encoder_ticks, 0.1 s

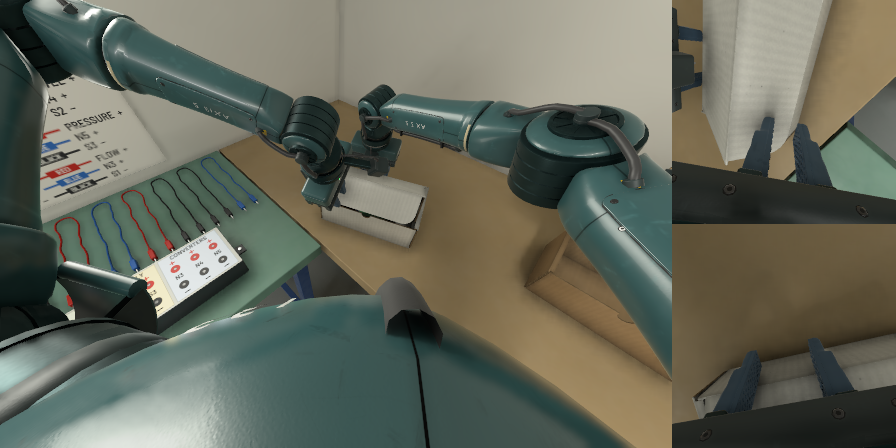R joints 92 -8 -110 44 -89 71 64, 611 35 60, 26 -6 -96, -18 -98 1, 50. L joints 114 34 -116 124 -106 64 -7, 435 97 125, 41 -7 -91, -89 17 -42, 21. Torso joints 398. Base. Head 14 52. Camera 100 18 460, 61 15 -78, 24 -97 0
3096,1957,800,2552,1041,2856,2781,50,3351,2438,723,3456,846,2778,1966,21,398,0,0,2048,2206,2635

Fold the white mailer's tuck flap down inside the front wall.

3078,1957,785,2559,1024,2826,2803,50,3344,2425,710,3429,841,2757,1954,22,398,0,0,2048,2206,2635
